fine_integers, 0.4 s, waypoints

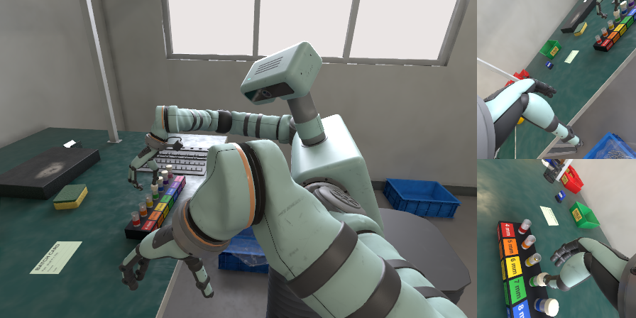R 610 59 89, -6 -4 -100, 78 63 -7, 27, tips 12 20 104, 20 59 105, 5 59 106. L 353 434 194, 0 0 -100, -100 0 0, 81, tips 13 10 103, 18 -89 104, 3 -90 105. Base. Camera 224 648 494, 17 -88 -44, -98 -19 1
61020,5856,8851,-13402,-27982,999,2653,1202,2008,10362,1985,5942,10503,502,5900,10564,35295,43403,19393,22198,-22213,13,8060,1269,1034,10330,1782,-8904,10426,343,-8953,10525,0,0,0

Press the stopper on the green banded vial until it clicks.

61242,5814,8435,-13437,-28007,926,2668,1392,1915,10550,1983,5951,10500,504,5879,10557,35558,43425,19337,22189,-22207,0,8060,1269,1034,10330,1782,-8904,10426,343,-8953,10525,6,-6,-4
